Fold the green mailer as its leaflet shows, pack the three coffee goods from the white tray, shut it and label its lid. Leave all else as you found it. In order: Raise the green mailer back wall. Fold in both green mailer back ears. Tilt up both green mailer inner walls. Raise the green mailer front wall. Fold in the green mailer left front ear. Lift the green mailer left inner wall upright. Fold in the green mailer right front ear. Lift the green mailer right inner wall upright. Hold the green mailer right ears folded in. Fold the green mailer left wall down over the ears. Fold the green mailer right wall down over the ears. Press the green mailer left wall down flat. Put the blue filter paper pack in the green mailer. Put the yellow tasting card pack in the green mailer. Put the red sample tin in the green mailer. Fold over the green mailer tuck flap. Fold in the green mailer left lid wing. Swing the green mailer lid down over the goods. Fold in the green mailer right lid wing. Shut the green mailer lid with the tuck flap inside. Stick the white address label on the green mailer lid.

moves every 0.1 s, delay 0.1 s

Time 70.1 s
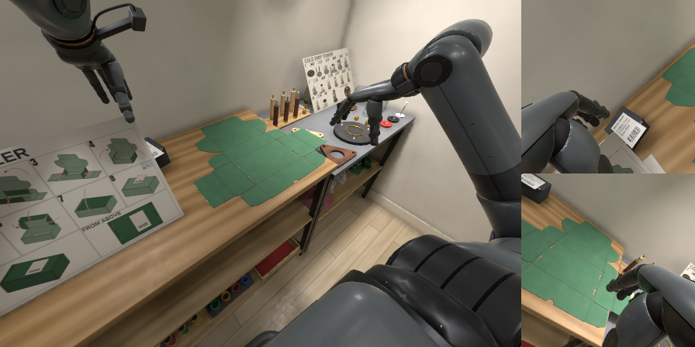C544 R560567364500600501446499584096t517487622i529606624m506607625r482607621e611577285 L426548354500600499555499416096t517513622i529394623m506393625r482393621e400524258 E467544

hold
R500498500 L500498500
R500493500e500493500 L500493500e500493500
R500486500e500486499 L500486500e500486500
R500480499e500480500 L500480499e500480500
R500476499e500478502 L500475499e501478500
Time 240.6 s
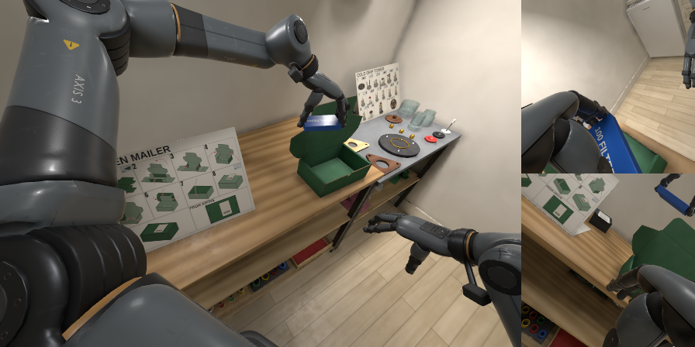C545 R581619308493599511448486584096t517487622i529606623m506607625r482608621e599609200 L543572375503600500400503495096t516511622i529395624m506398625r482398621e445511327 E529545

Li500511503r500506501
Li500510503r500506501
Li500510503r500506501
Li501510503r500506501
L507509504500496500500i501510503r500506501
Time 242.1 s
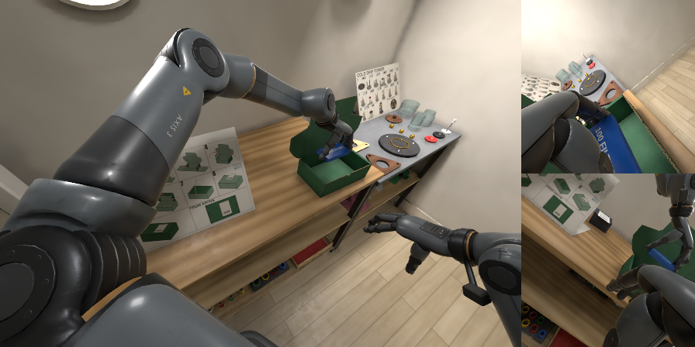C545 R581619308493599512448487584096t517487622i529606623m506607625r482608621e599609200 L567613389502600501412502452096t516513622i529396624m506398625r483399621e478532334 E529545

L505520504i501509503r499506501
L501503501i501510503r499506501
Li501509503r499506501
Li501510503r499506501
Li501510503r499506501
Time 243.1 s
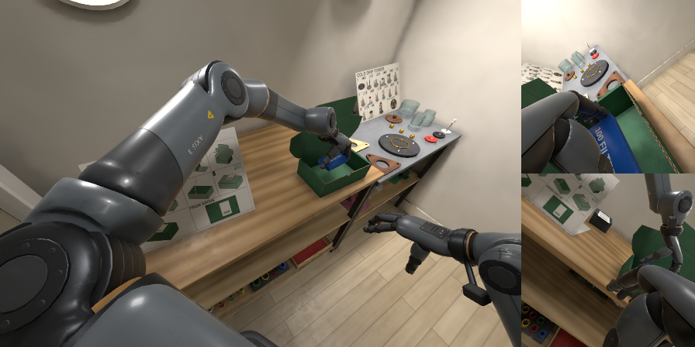C545 R581619308493599512448486584096t517487622i529606623m506607625r482608621e599609200 L569621391502600502415503448096t517512622i529395624m506398624r483399621e481536334 E529545

Li501510503r499506501
L500502500i501510503r499506501
L500516499500498500500i501510503r499506501
L501532498500497500500i501510503r499506501
L501539497500497500500t500476505i501510503r499506501
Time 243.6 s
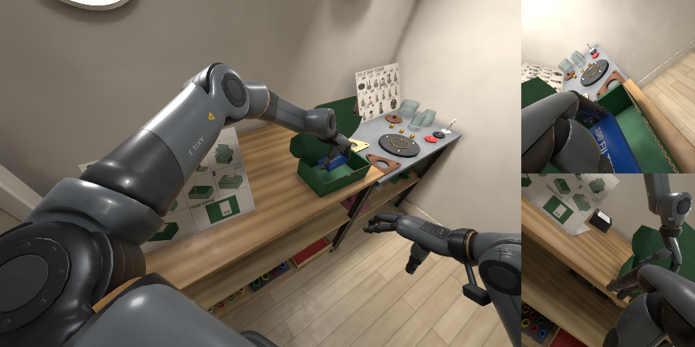C545 R581619308493599512448486584096t517487622i529606623m506607625r482608621e599609201 L570624391502600502415503447096t517512622i529395624m506398624r483399621e482538334 E529545

L501536498500497500500i501510503r499506501
L501530498i501509503r499506501
L501525498500499499500i501509503r499506501
L500521499i501509503r499506501
L500518500t500482504i501507502m500506500r499505501
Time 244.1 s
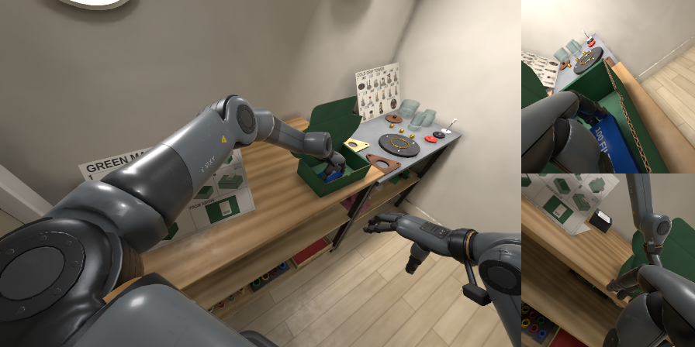C545 R581619308493599512448486584096t517487622i529606623m506607625r482608621e599609201 L570643390502600501418503443096t517512622i529395624m506398624r483399621e485552334 E529545

L500510500t500494502i500502501m500502500r500502500
L500503500t500501500i500499500m500499500r500499500
Li500498499m500498500r500498500
Lt500501500i500498499m500498500r500498500
Lt500501499i500497499m500497500r500497500
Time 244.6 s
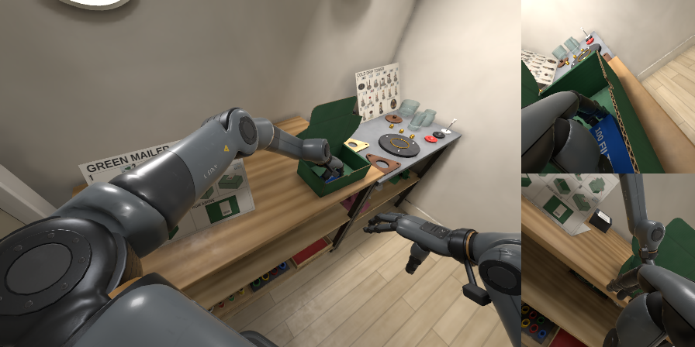C545 R581619308493599512448486584096t517487622i529606623m506607625r482608621e599609201 L570647390502600501418503443096t517514621i529394623m506397624r482397621e486555333 E529545

Lt500504498i501495497m500493498r499494499
Li500498498
Lt501502499
Lt500499500i500499499m500499500r500498499
Li501495498
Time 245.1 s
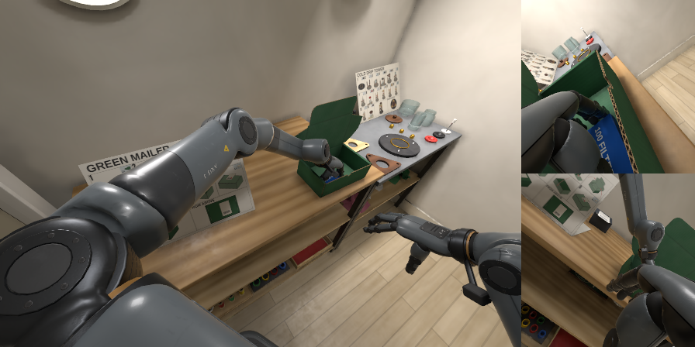C545 R581619308493599512448486584096t517487622i529606623m506607625r482608621e599609200 L570647390503600501418503443096t517518620i529394623m506390623r482391620e485555333 E529545

Li501494497
Li500497498
hold
Li500499499
hold
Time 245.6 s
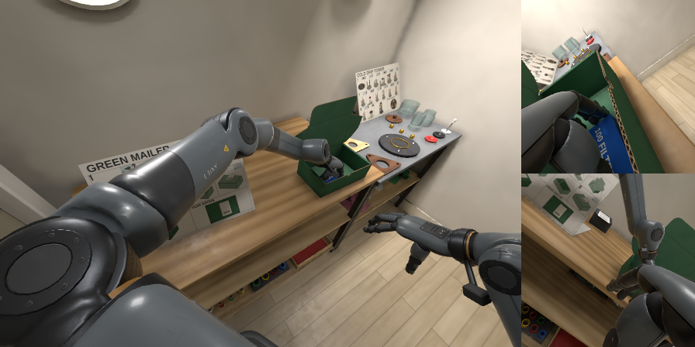C545 R581619308493599512448486584096t517487622i529606623m506607625r482608621e599609200 L570647390503600501418503443096t517516620i529394624m506390623r482390619e485555333 E529545

hold
hold
L500499499
hold
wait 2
L500475500
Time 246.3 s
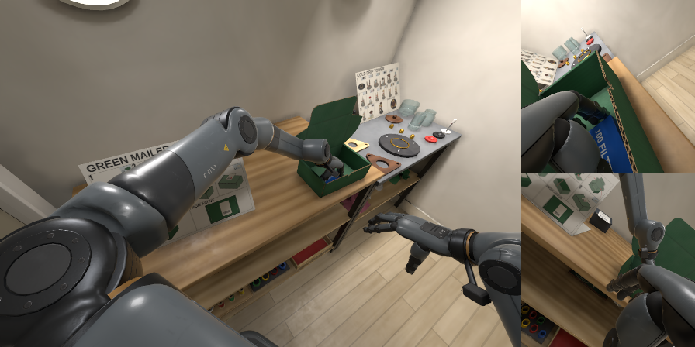C545 R581619308493599512448486584096t517487622i529606623m506607625r482608621e599609201 L570647390503600501418503443096t517516620i529395624m506390623r482390619e485555333 E529545

L499450500
L497438498500501500500
L493441493500503501500t500498501i500499500m500503501r500503502
L487444489500505501500i500501500m500501500r500504502
L481449484499508501500t500492502i500506502m500502500r501507501
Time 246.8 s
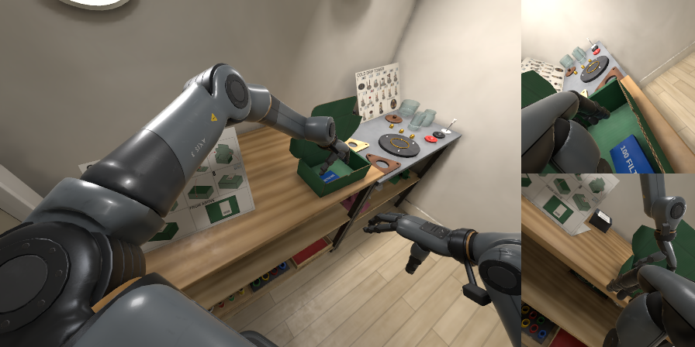C545 R581619308493599512448486584096t517487622i529606623m506607625r482608621e599609201 L568621389502600502416503446096t517516620i529395624m506391623r482391620e479529333 E529545

L476452479499511500500t500497502i500503501m500504501r500505500
L472452475500512500500t500495502i500504500m500507501r500504500
L469453473499513501500t500503499m500498500r500503500
L470454473499513501500t500490503i499509500m500504501r501507500
L471454473499513500500t500494501i500497498r500502500
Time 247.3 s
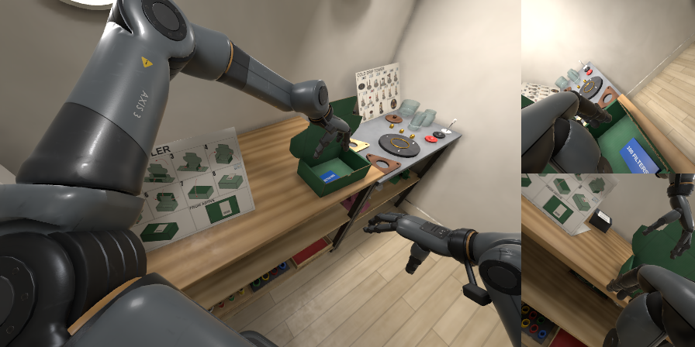C545 R581619308493599512448486584096t517487622i529606623m506607625r482608621e599609201 L554595376503600502407503463095t517511622i528404626m506394624r483399621e457511329 E529545

L472457475499512500500t500493501i500498498m500506500r500505500e458488488
L482474484499508501500t500496500i500499499m500505500e474496493
L493491495m500505500
Lt500498500i500501500m500501500
Lt500489501i500506501m500503500
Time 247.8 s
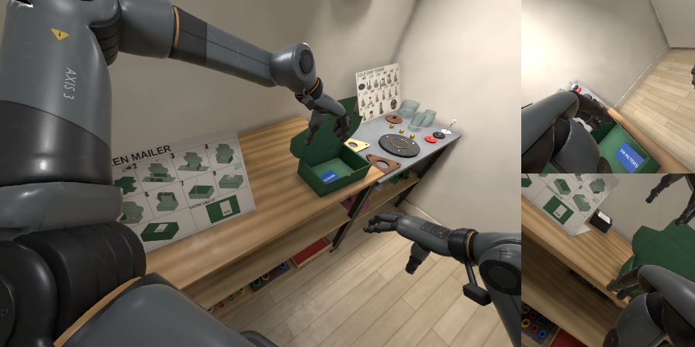C545 R581618308493599512448486584096t517487622i529606623m506607625r482608621e599609201 L545580368503600501403503477082t517502624i528405625m506402625r483405621e446507325 E529545

Lt500499500i500501500
Lt500495500i500503500
Lt500505499i500497499
L499500500
L500500500i500498500
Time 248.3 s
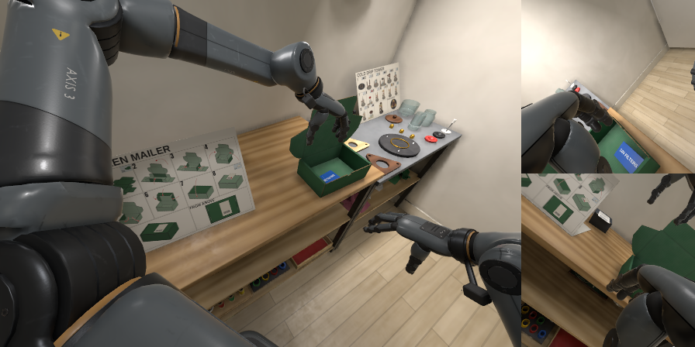C545 R581618308493599512448486584096t517487622i529606623m506607625r482608621e599609201 L545580368503600501403503477076t517498624i528407625m506404625r483405621e445507325 E529545

hold
hold
hold
hold
L499500499501502500500
L498501498503504501500
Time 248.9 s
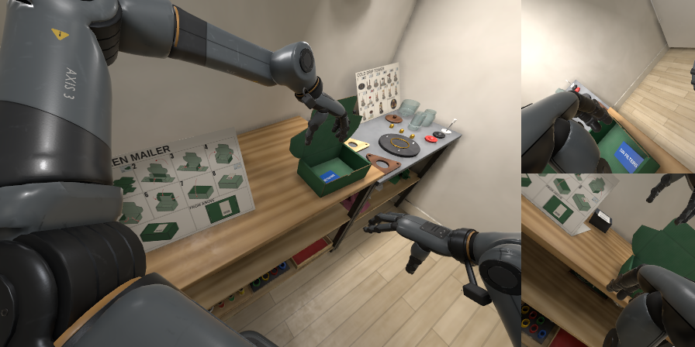C545 R581618308493599512448486584096t517487622i529606623m506607625r482608621e599609201 L545580368503600501403503478079t517501623i528405625m506404625r483405621e445508325 E529545

L497502498504507502500
L497502497505510503500
L495503496507513504500
L494503496509516504500
L493503496511518505500
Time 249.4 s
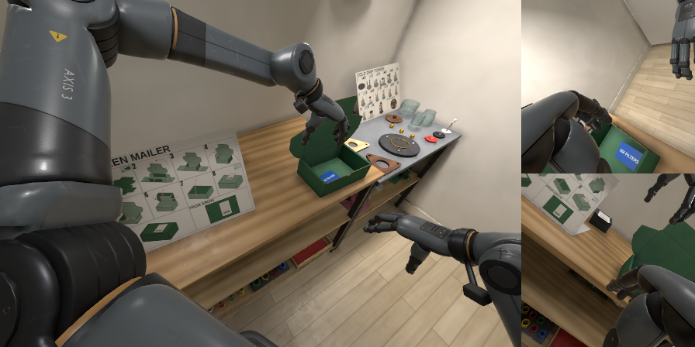C545 R581618308493599512448486584096t517487622i529606623m506607625r482608621e599609201 L543582367498599513400499499079t517501623i528405625m506404625r483405621e444509326 E529545

L492504496512521506500
L492503496514524506500
L492503497515526506500
L491503498516529507500
L490503498517531508500
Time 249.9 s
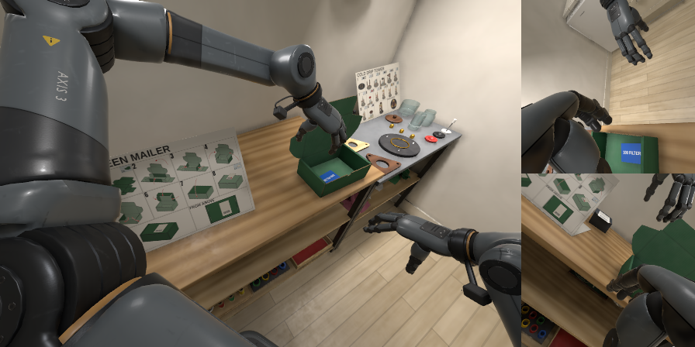C545 R581618308493599512448486584096t517487622i529606623m506607625r482608621e599609201 L538583366500592540411482541079t517501623i528405625m506404625r483405621e441510326 E529545

L491501499518533508500
L491500501519535508500
L491499502520536508500
L492498502520538509500e493507502
L492497503521539509500e492508502
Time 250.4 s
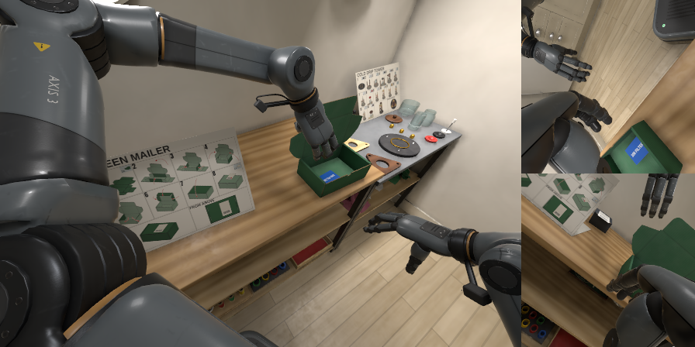C545 R581618308493599512448486584096t517487622i529606623m506607625r482608621e599609201 L534583367523574563457449575079t517501623i528405625m506404625r483405621e437513326 E529545

L492496504521540510500e492505500
L492495503521541511500e492505500
L493494503521541512500e492506500
L493494503521541512500e492505499
L493494503520541513500e492505499
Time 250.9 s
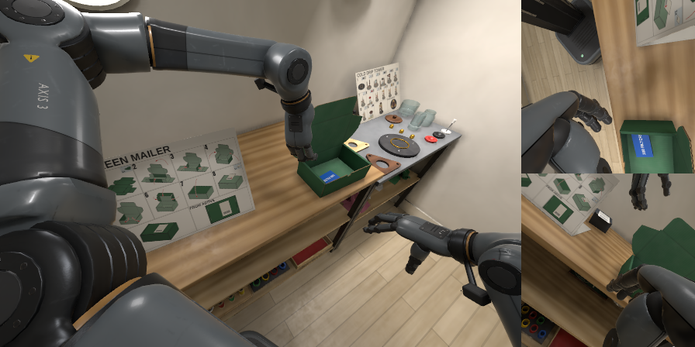C545 R581619308493599511448486584096t517487622i529606623m506607625r482608621e599609200 L531579369559558557525420555079t517501623i528405625m506404625r483405621e432516326 E529545

L492494502519541514500e492505499
L490494502518540515500e492506499
L489495502518539516500e492504498
L488495502517538517500e492502497
L487495502516536518500e492504498
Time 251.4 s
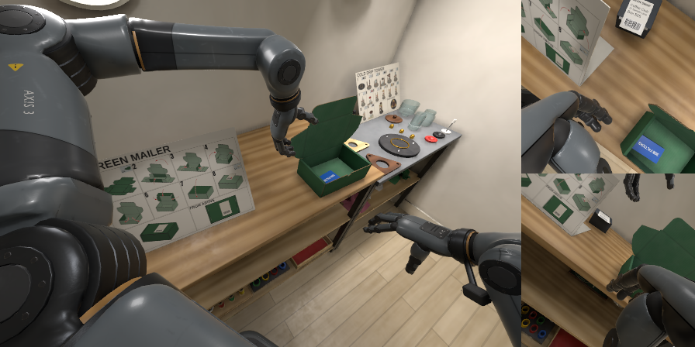C545 R581619308493599512448486584096t517487622i529606623m506607625r482608621e599609200 L527577369573562528565424497079t517501623i528405625m506404625r483405621e428519325 E529545

L485495502515534519500e492505498
L484495503514532519500e493504498
L483495504512530519500e493503497
L483495504511528520500e494503498
L482495503510526520500e494502497
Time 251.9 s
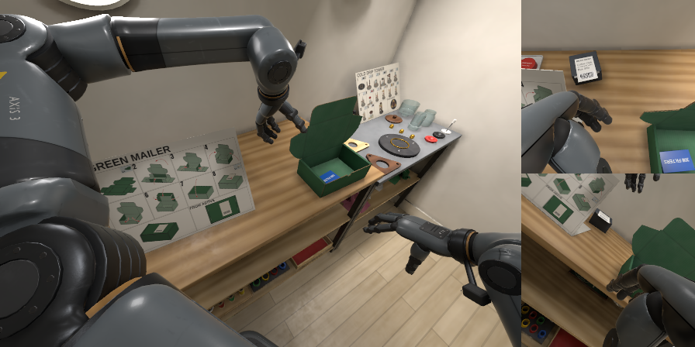C545 R581619308493599511448486584096t517487622i529606623m506607625r482608621e599609200 L517575370554584503565460435079t517501623i528405625m506404625r483405621e423521324 E529545

L482495504508524519500e494502497
L482495504507521519500e494503498
L482495505507519518500e495503498
L483495505506517516500e495502497
L485495504504514515500e496502498
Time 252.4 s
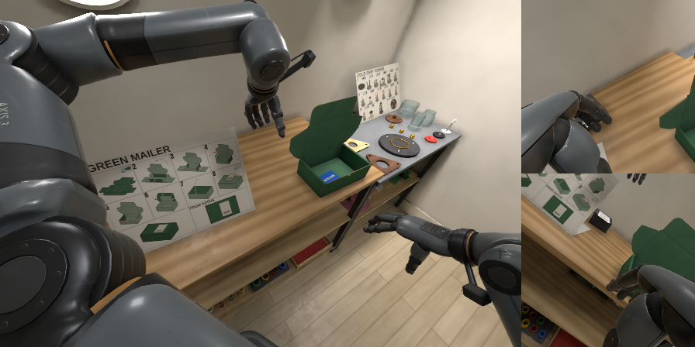C545 R581619308493599511448486584096t517487622i529606623m506607625r482608621e599609200 L506572372523597499542489410079t517501623i528405625m506404625r483405621e420522322 E529545

L486495503504512514500e497500498
L488495503503510512500e496501498
L489496502502508510500e497502499
L491497502502506508500
L494498502501505506500
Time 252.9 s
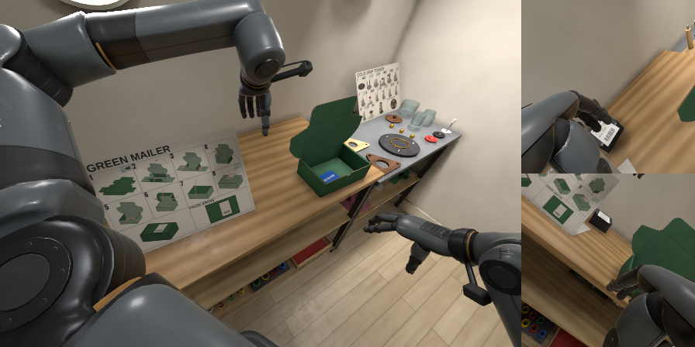C545 R581618308493599512448486584096t517487622i529606623m506607625r482608621e599609200 L498570374502600502526501403079t517501623i528405625m506404625r483405621e418523321 E529545

L497498501501503503500
hold
hold
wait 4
L501500500
hold
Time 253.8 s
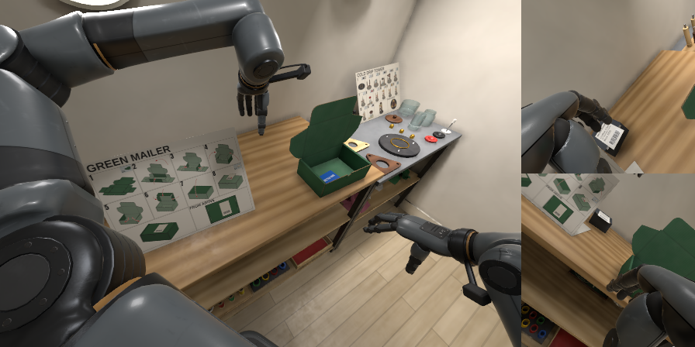C545 R581619308493599512448486584096t517487622i529606623m506607625r482608621e599609201 L498570374500600503523503403079t517501623i528405625m506404625r483405621e418523321 E529545

hold
hold
B500500505
B500500517
B500500535
R498500501 L497500500 B500500551
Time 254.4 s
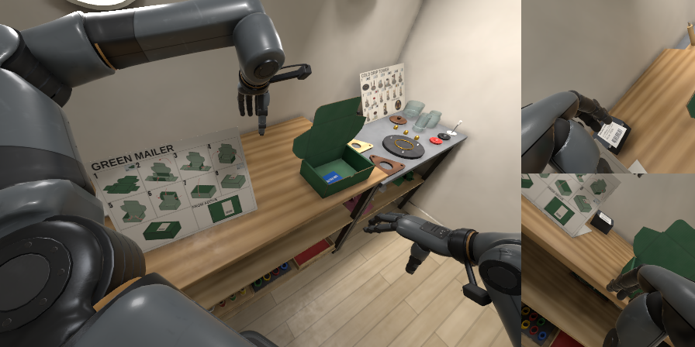C545 R581619308493599512448486584096t517487622i529606623m506607625r482608621e598609201 L498570374500600503523503403079t517501623i528405625m506404625r483405621e418523321 E529545

L496500501500500500500 B500500562
R498499501 B500500567
L499500500 B500500568
L500500499 B500500565
B500500558
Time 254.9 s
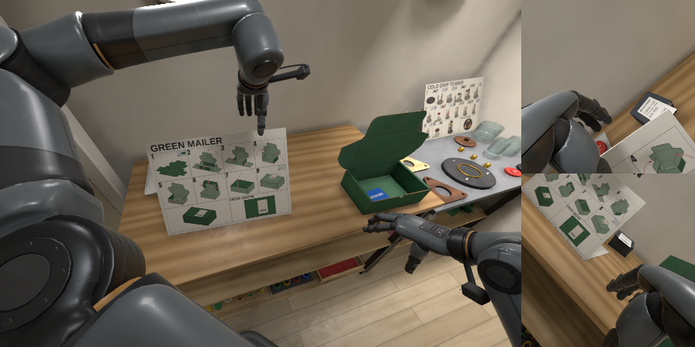C545 R580619308493599511448487584096t517487622i529606623m506607625r482608621e599609201 L497570374500600503523503403079t517501623i528405625m506404625r483405621e418523321 E529545

B500500547
L501500500 B500500532
R501500499 B500500514
R502500498 L503499499
hold
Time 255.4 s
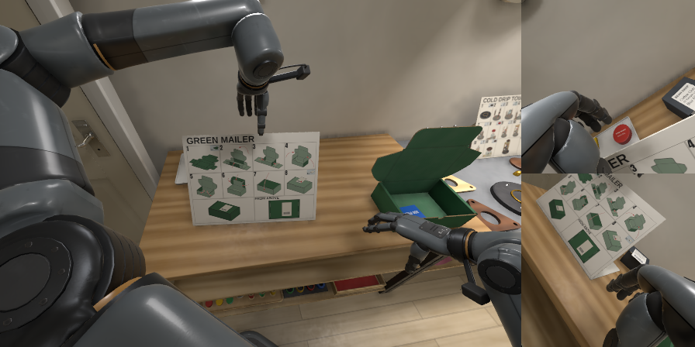C545 R581618308493599511448487585096t517487622i529606623m506607625r482608621e599609200 L498570374500600503523503403079t517501623i528405625m506404625r483405621e418523321 E529545

hold
hold
hold
hold
hold
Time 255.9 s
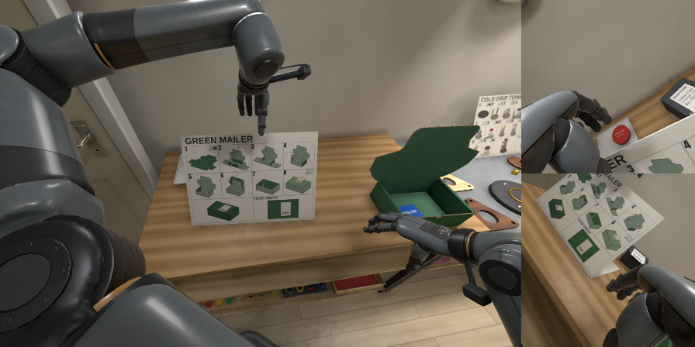C545 R581618308493599512448487584096t517487622i529606623m506607625r482608621e599609200 L498570374500600503523503403079t517501623i528405625m506404625r483405621e418523321 E529545

L481500514m500501500
L460501528500501500500t500499500i500501500m500502500r500501500
L449501534
L449501534500501500500i500502500r500502500
L452501533t500499500i500501500m500501500
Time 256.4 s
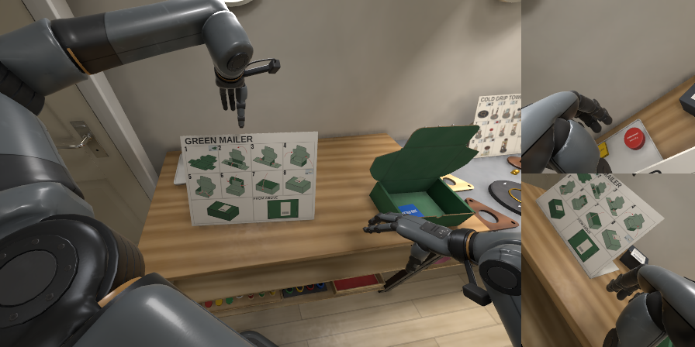C545 R581618308493599512448486584096t517487622i529606623m506607625r482608621e599609200 L479570387500600502522502402077t517500623i528406625m506406625r483406621e409525314 E529545

L454501533501501500500t500499500i500501500m500501500
L453501533501502500500t500495501i500501500m500501500r500501500
L452501533t500499500m500501500r500501500
L451502534500501500500t500495500i500501500m500501500r500501500
L453503533t500501500i500501500m500502500r500502500
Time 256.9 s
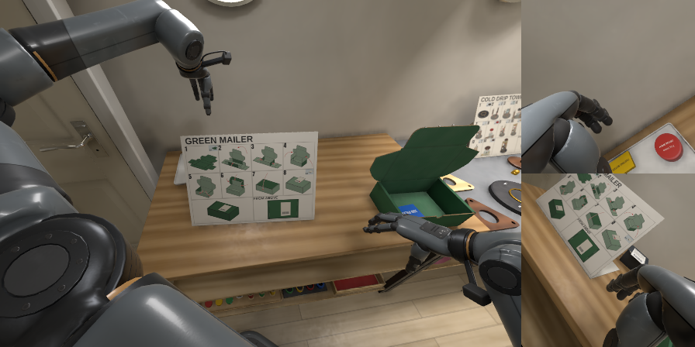C545 R581618308493599512448486584096t517487622i529606623m506607625r482608621e599609200 L453571405500600502519502402073t517497624i528408625m506407625r483408621e404527309 E529545

L457508530501501500500t500495500i500503500m500502500r500501500
L461514527t500501500i500501500r500501500
L467523523
L473531519
L480542515e504505507
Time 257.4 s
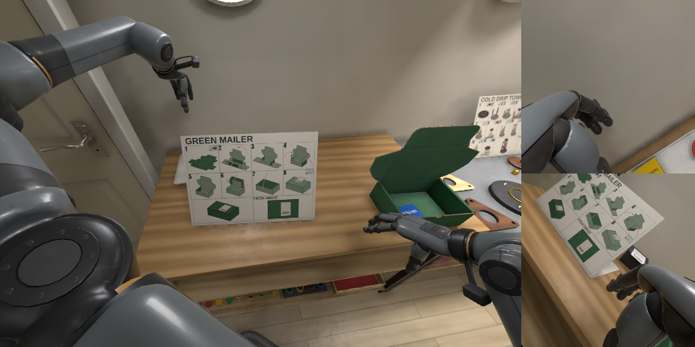C545 R581618308493599512448486584096t517487622i529606623m506607625r482608621e599609200 L433581419500600502518502402070t517496624i528409625m506409625r483409621e404530311 E529545

L485550512r500501500
L489553509i500501500
L491557506500500500500
L494558504
L497559502
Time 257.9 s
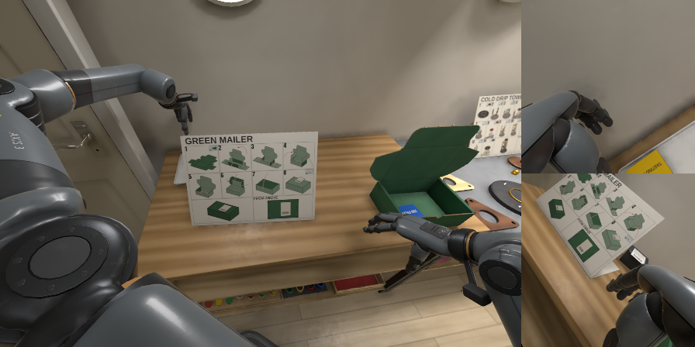C545 R581618308493599512448486584096t517487622i529606623m506607625r482608621e599609200 L426610424499600502518502402070t517497624i528410625m506409625r484410621e407536317 E529545

L499559501
L501554500
L501534499
L501512499
hold
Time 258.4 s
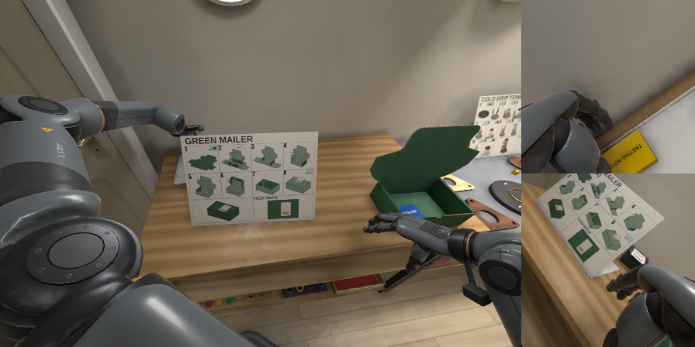C545 R581619308493599511448487584096t517487622i529606623m506607625r482608621e599609200 L426631424499600502518502402070t517497624i527410625m506409625r484410621e411545321 E529545

hold
hold
hold
hold
hold
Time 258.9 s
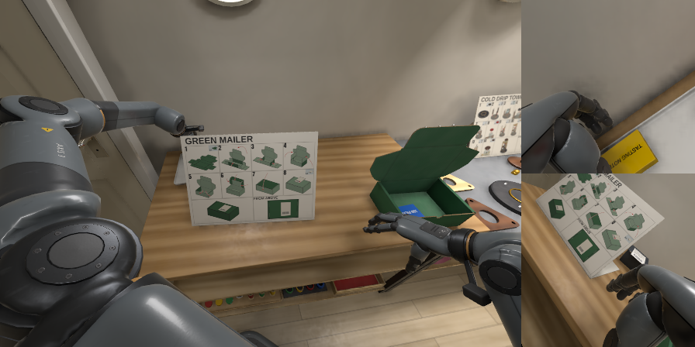C545 R581619308493599511448487584096t517487622i529606623m506607625r482608621e599609200 L426631424499600502518503402070t517497624i527410625m506409625r484410621e411544321 E529545

L498516503t500498500i500502500m500503500r500502500
L496531505500499500500t500497500i500501500m500501500
L496533503t500489500i500506500m500503500r500502500
L498523502t500498500i500501500m500501500
L499511500t500502500
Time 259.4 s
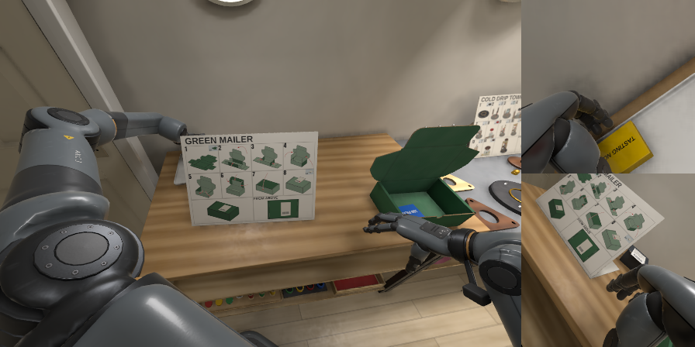C545 R581619308493599511448487584096t517487622i529606623m506607625r482608621e599609200 L424643425499600502519502402060t517490624i527414625m506412625r484412621e414552324 E529545

L500503499
hold
Lt500501500
hold
L500501500
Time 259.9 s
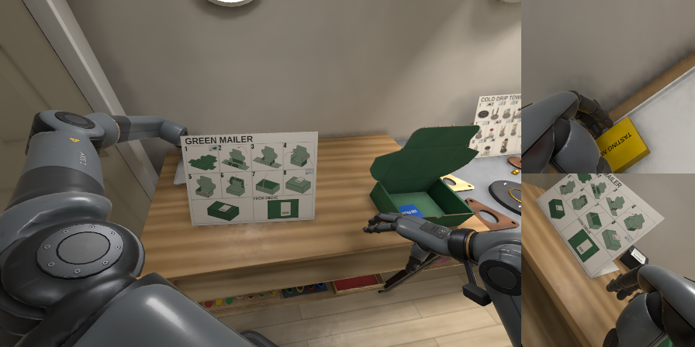C545 R581619308493599511448486584096t517487622i529606623m506607625r482608621e599609200 L424644425499600502519502402066t517494624i527412625m506412625r484412621e414552325 E529545

L500502499
L501502496
L502501493
L501502492
Re500500500 L501504492e499493499
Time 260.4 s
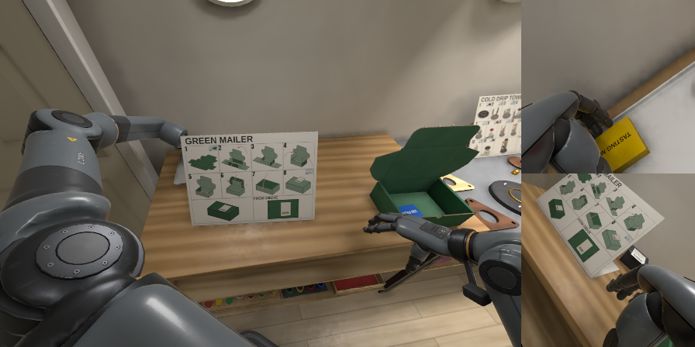C545 R581619308493599512448486584096t517487622i529606623m506607625r482608621e599609200 L425645423499600503519503402066t517495624i527412625m506412625r484412621e413551324 E529545

L501504493
L502503495
L501503497
hold
Lt500499500i500502500m500503500r500503500
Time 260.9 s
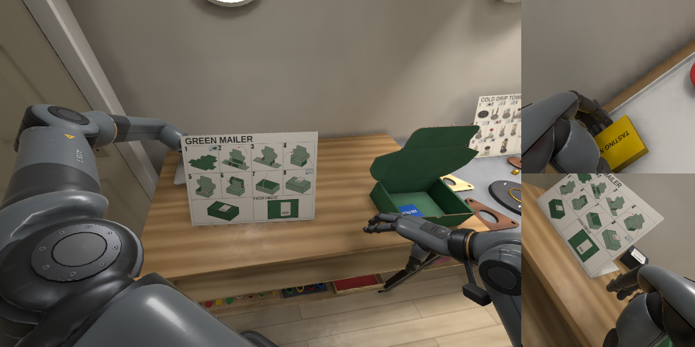C545 R581619308493599512448486584096t517487622i529606623m506607625r482608621e599609201 L425646421499600503519503402065t517494624i527412625m506412625r484412621e413550324 E529545

Lt500496500i500504500m500505500r500505500
Li500504500m500505500r500505500
Li500504500m500505500r500505500
Lt500496500i500504500m500505500r500505500
Lt500496500i500505500m500505500r500505500
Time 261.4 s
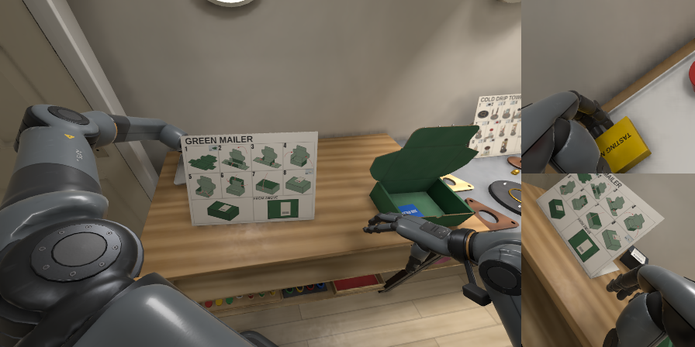C545 R581619308493599512448486584096t517487622i529606623m506607625r482608621e599609201 L425646421500600502519502402058t517492624i527417625m506418625r484419621e413550324 E529545

Li500505500m500505500r500505500
Lt500495500i500505500m500505500r500505500
Lt501500500i500505500m500501500r500505500
Lt500496500i500502500m500501500r500502500
Lt501486499i500506499m500503499
Lt501476497i499510498m500506498r500502500
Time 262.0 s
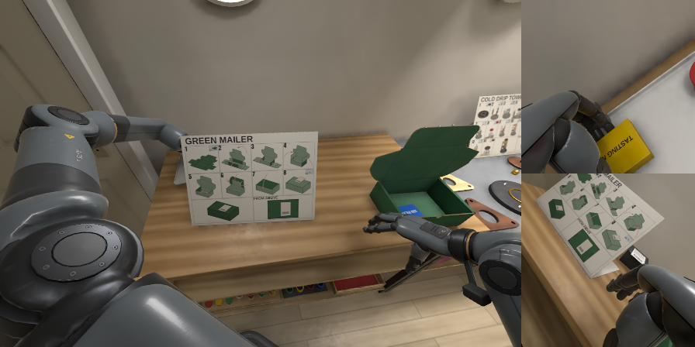C545 R581619308493599512448486584096t517487622i529606623m506607625r482608621e599609201 L425646421500600502519502402053t517492624i526423625m506423625r485424621e413550324 E529545

Lt502473497i499512498m500506498
Lt502473496i499514497m500508498r500503499
Lr500504499
hold
Li499513498
L499499501
L499484502
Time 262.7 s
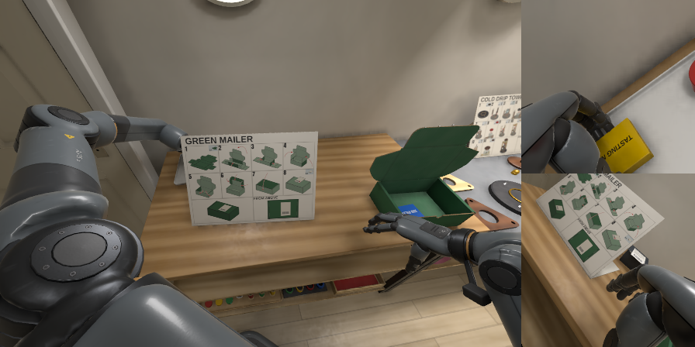C545 R581618308493599512448486584096t517487622i529606623m506607625r482608621e599609201 L425646421499600502519502402050t517491623i526424625m506424624r485424621e413550324 E529545

L500466503
L500455502
L500453502
L500454502
L501454502
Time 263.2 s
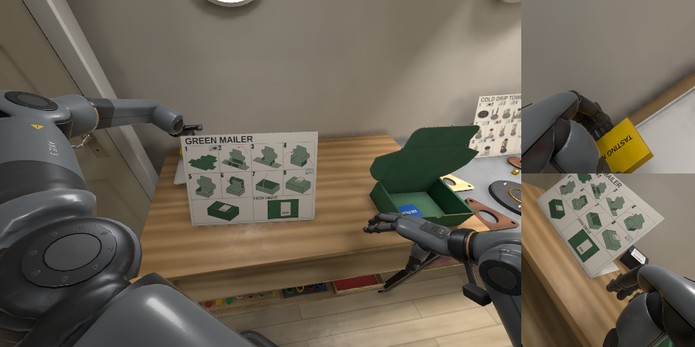C545 R581618308493599512448486584096t517487622i529606623m506607625r482608621e599609201 L425624422499600503519503402050t517490623i526423625m506424624r485424621e408540319 E529545

L501452501
L503448499
L505445496
L507443494
L510445493
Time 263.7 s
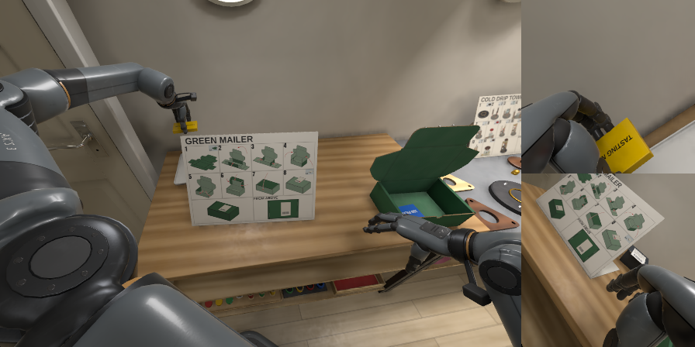C545 R581619308493599511448486584096t517487622i529606623m506607625r482608621e599609201 L427596421500600503519503402050t517490623i526423625m506424624r485424621e404532313 E529545

L513450492
L521458489500499500500
L529466485500498500500
L537477482499498500500
L544486480499497500500
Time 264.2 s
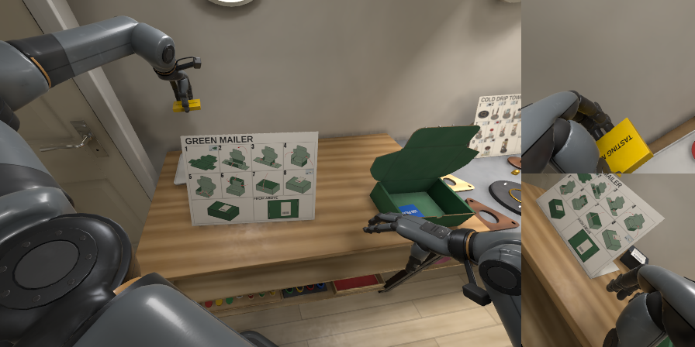C545 R581618308493599511448487584096t517487622i529606623m506607625r482608621e599609201 L440575414500600503521503402050t517490623i526423625m506424624r485424621e404528310 E529545

L550492478500497500500
L554496476500497500500e511494510
L555498475499496500500e515493513
L555497475499496500500
L555498475499497500500
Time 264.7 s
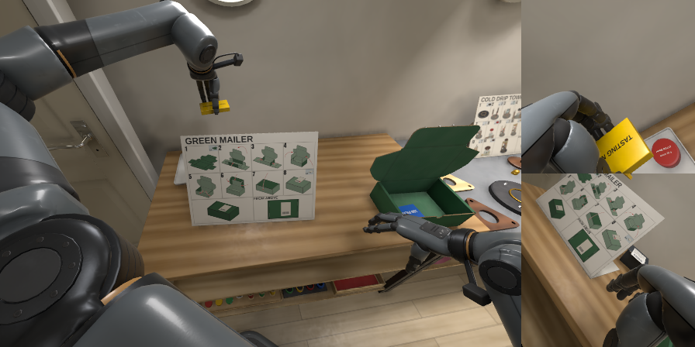C545 R581618308493599511448487584096t517487622i529606623m506607625r482608621e599609201 L469572401500600503528503404050t517490623i526423625m506424624r485424621e410526315 E529545

L555498476500497500500
L554498476500497500500
L550498477499497500500
L532499485499498500500
hold
